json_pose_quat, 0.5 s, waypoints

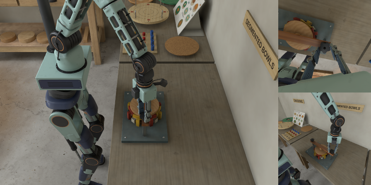R 382 -256 169, 0 0 -100, 48 -88 0, 42. Base. Camera 367 -1033 1042, -1 72 -69, 100 0 0
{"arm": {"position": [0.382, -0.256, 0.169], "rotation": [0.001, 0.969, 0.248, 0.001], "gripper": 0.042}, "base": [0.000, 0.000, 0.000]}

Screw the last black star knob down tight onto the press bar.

{"arm": {"position": [0.385, -0.258, 0.168], "rotation": [0.001, 0.951, -0.310, 0.005], "gripper": 0.031}}
